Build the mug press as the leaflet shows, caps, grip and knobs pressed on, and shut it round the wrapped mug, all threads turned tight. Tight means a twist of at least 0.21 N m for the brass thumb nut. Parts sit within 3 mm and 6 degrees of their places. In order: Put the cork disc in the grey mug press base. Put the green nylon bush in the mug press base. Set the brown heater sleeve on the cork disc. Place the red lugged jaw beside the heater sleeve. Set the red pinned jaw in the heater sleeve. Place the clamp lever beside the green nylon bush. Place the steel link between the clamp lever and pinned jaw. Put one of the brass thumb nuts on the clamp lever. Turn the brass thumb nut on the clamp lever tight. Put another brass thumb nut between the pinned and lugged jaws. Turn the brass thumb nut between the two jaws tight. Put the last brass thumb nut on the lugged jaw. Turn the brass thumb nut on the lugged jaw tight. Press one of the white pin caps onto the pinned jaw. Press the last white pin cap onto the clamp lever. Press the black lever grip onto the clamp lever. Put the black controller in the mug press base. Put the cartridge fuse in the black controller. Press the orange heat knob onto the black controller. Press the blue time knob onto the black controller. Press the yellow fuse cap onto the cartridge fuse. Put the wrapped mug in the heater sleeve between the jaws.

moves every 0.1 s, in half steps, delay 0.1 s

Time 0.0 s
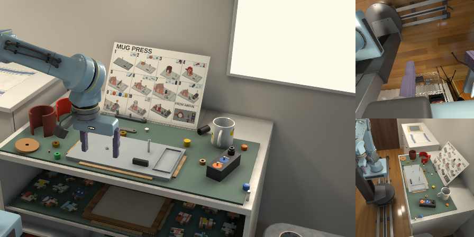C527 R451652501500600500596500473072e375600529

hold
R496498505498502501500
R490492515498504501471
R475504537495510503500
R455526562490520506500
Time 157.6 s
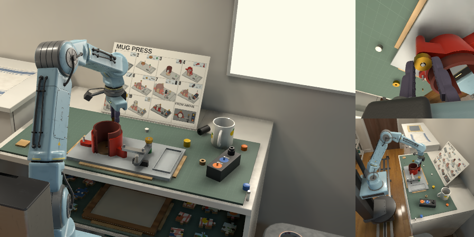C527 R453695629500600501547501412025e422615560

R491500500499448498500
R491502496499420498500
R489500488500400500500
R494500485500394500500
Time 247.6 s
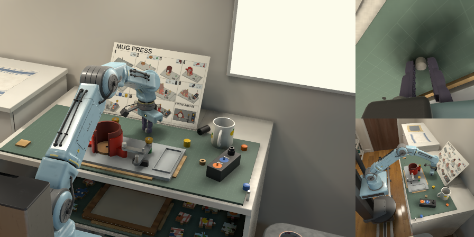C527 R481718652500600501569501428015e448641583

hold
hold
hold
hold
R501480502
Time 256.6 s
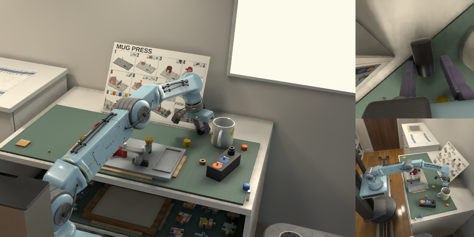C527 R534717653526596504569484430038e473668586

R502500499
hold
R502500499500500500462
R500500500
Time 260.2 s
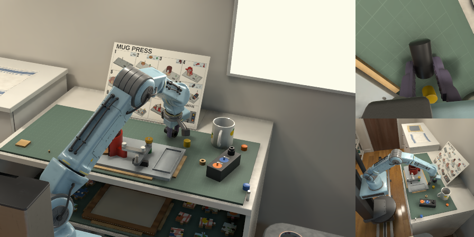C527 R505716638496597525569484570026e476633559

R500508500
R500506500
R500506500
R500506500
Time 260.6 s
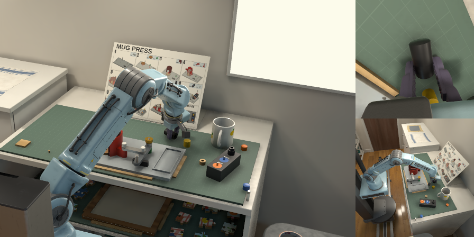C527 R505717638496597525569484571026e477634559

R500500500
hold
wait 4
R500500500500500500510
R500500500500500500508
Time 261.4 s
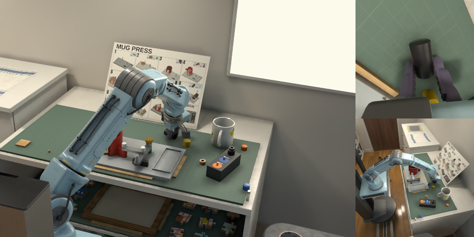C527 R505718638496597525569484571026e477634559

hold
hold
hold
R499500498
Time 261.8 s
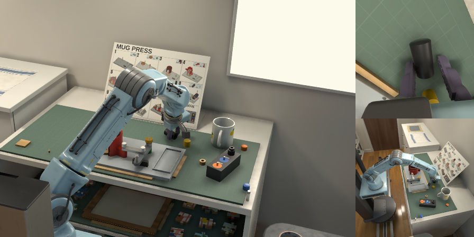C527 R505718638496597525569484571035e477634559

R499496498
R499480498
R500466500
R500458500499500498500
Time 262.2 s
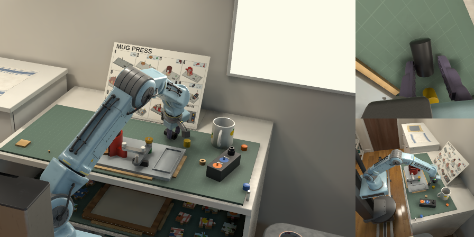C527 R505716638496597525569484571035e476633558

R498462501494500494500
R497476502483502486500
R497492504472502479503
R496500505465502474500
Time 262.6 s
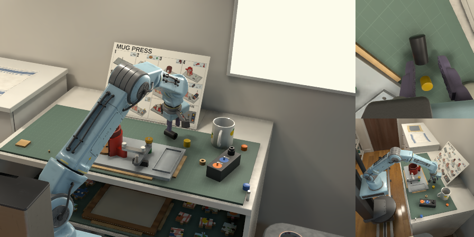C527 R505708638501598520568485571035e472631559

R497500502464504472500
R497498502464504469500
R497498502465502471500
R497496502464502472500
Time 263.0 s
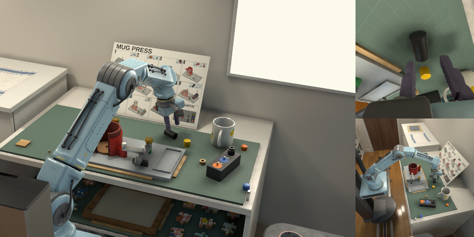C527 R504707638524597492568490573038e459636574

R497496502464504472500
R495496503463504470500
R495494503463502470500
R495494503464502472500
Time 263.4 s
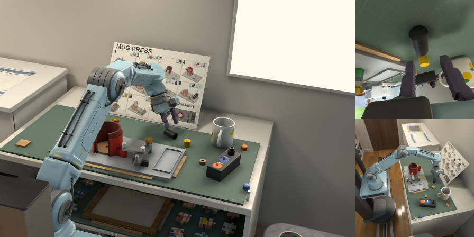C527 R503706639542585467569495573038e450646585

R495494503464504472500
R495494503466504473500
R496496505471502477500
R497506502480500486500
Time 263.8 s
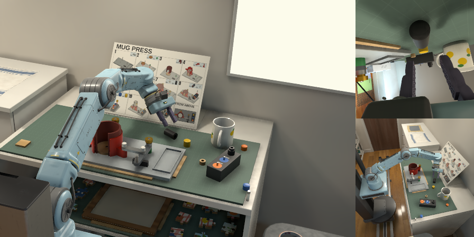C527 R502704640555564447570499571038e443659594

R498516501490500494500
R499512498496500497500
hold
hold
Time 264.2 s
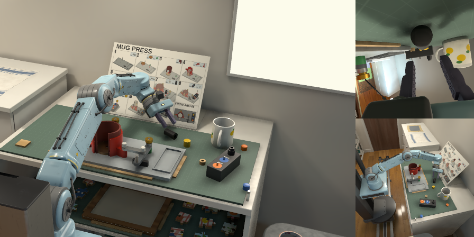C527 R502706640558558443570500571038e442662596

hold
R503516501500502500500
R503532501
R503542501
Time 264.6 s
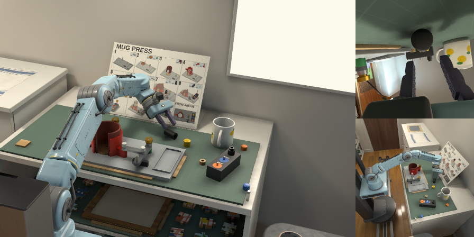C527 R502709640558558442571500571038e442663596

R500540500
R501530502
R502518503
hold
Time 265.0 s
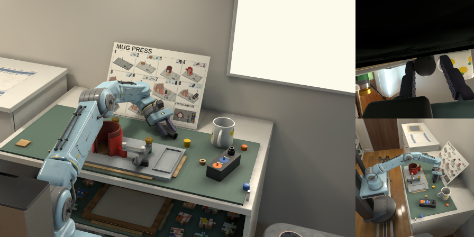C527 R503716640558558442571500571038e443667597

R501502502
R500500500500500500463
hold
hold
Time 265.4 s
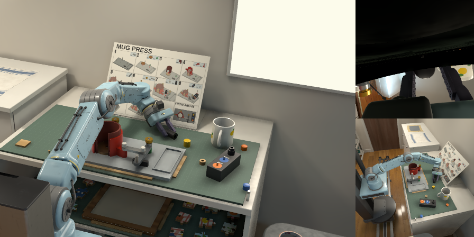C527 R503717640558558442571500571030e443668598

hold
hold
R500500500
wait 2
R500480500
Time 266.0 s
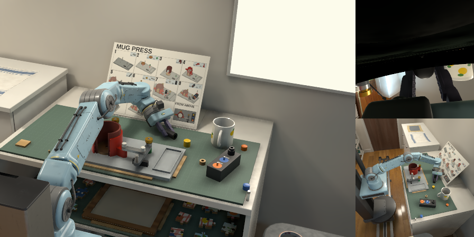C527 R503717640558558442571500571026e443668598

R500458500
R499430498501500502500
R497418495504502503500
R491428480512506509500
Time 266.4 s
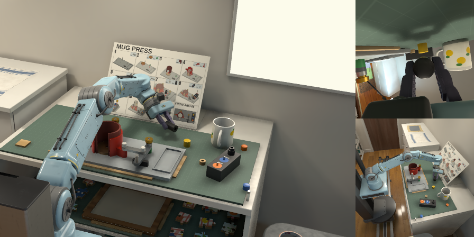C527 R502703640557559443571500570026e442661595

R484450463519510517500
R478468448525512525500
R473482444529514527500
R471486441534516527500
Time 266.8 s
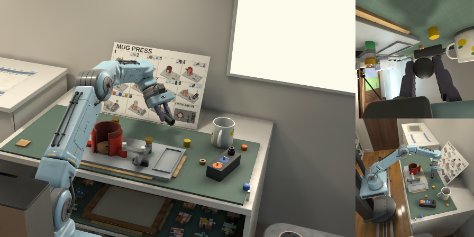C527 R498696630542576451576500565026e444640583

R472488442533516525500
R472486442534516524500
R470486443534516524500
R470482443536516523500
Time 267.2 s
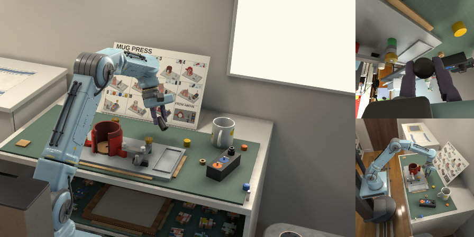C527 R493694619524591466582500557026e446626570

R473482444536514523500
R474484446537514521500
R476484445537516521500
R475480443539516520500
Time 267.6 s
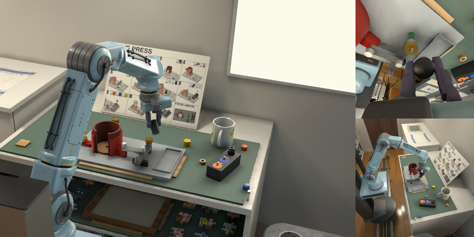C527 R486691606506599491588499548026e446612549

R476480445538514518500
R476480445537514516500
R476480445538514515500
R476478445540514514500
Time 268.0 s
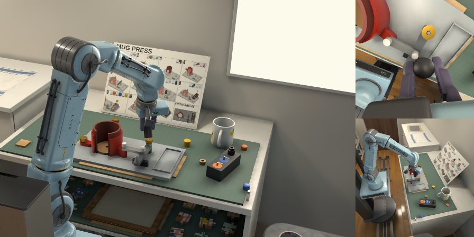C527 R480686593492597523593499537026e440601524

R477480447540514514500
R480486447537514513500
R481494451534514511500
R486514467525510509500
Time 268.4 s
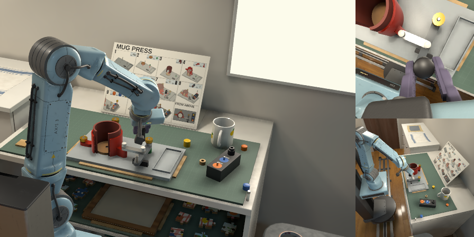C527 R475684581487586549596499527026e431598510

R493534479516506505500
R497544490
R498538497503502501500
R499522498
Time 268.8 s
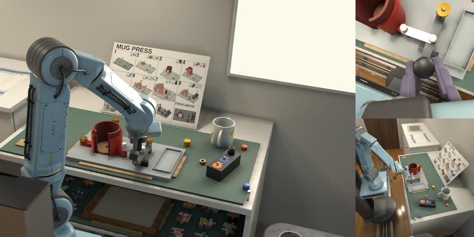C527 R474692578486581556597499524026e433598511

R502506499500500500500
hold
R500500500
hold
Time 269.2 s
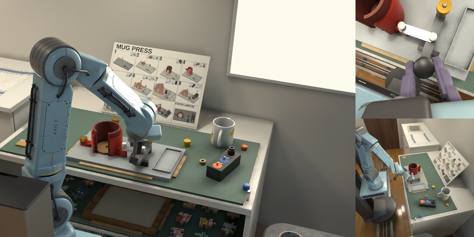C527 R474692578486581556597500524026e433598512

R497504499
R497510499
R497512499499500498500
R498512501
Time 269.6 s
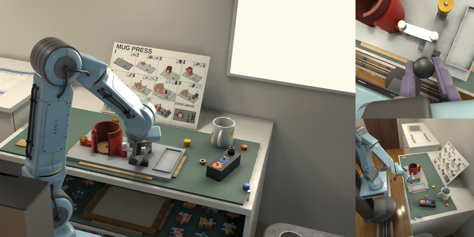C527 R474694578486582556597499525026e433598512

R498510501
R500510500
R500510500
R500512500
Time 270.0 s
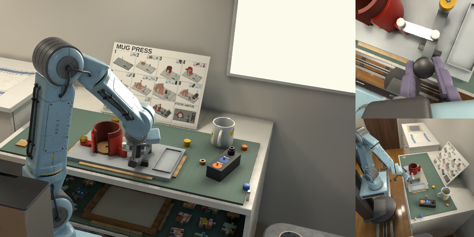C527 R473696578487582556597499525026e435599513

R500512500
R500512500
R500512500
R500510500
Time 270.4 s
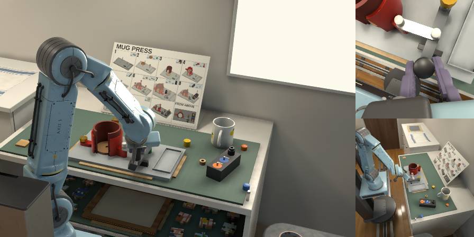C527 R473699578487582556597499525026e436599515

R500510500
R500510500
R500514500
R500518500
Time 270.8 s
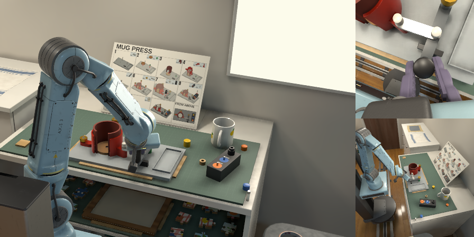C527 R473700578487581557597498525026e437599515

R500500500
hold
hold
hold
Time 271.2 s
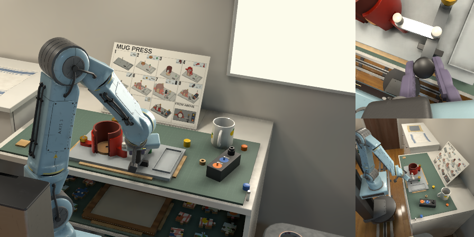C527 R473700578487582556597498525026e437599515

hold
hold
R500498500498500501500
hold
hold
R500500500
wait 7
R500500500500500500510
R500500500500500500505
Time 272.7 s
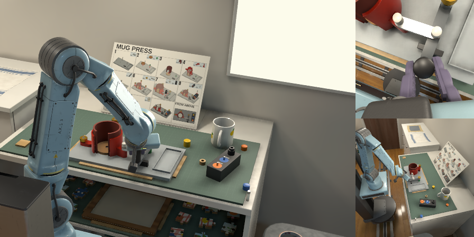C527 R473700578487582556597498525026e437599515

hold
hold
hold
R500500500
R497498499
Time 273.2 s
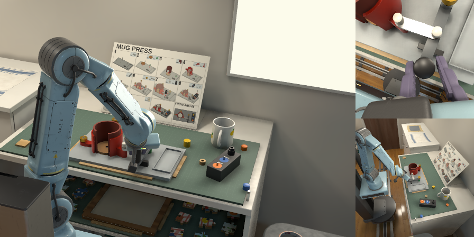C527 R473700578487582556597499525032e437599515

R497486499
R497470499
R500456500
R501448502
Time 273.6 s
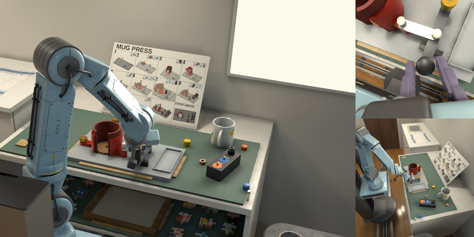C527 R473696578487582556597498525032e435599513

R501446502
R500454500
R500470500
R500488500
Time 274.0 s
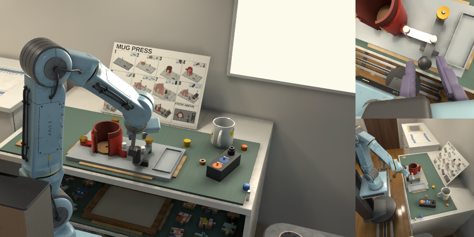C527 R473685578487582556597498524032e428598508

hold
R500500500
hold
B500497500
B500488500
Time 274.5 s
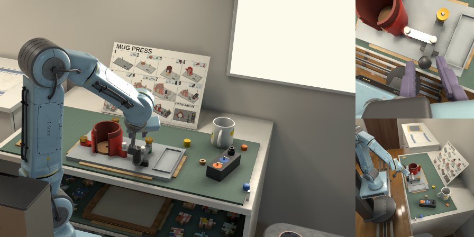C527 R473685578487582556597498524032e428598507

B499476500
B499465500
B500455500
B499448500
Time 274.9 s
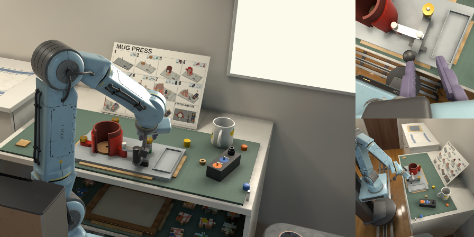C527 R484685575487582556597498524032e436598505

B498441500
B499437500
B499436500
B499438500
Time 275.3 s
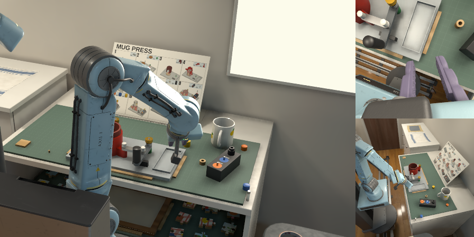C527 R509685567487582556597498524032e460598498

B499442500
B499448500
B499454500
B499464500
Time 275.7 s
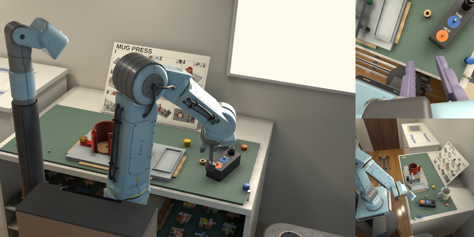C527 R535685559487582556597499524032e489598489

B500475500
B500486500
hold
hold
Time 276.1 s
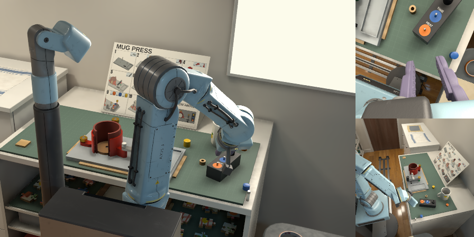C527 R542685557487582556597499524032e496598487

hold
hold
hold
hold
R500492504497504499500
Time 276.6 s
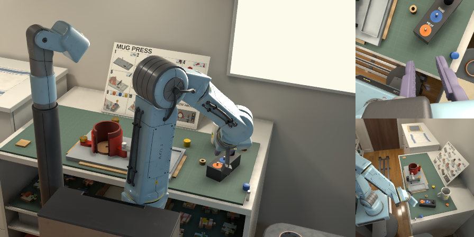C527 R541685557487582556597498524032e496598487

R502486512495508498537
R504498528487518498500
R505514541478526498500
R507520549477530499500
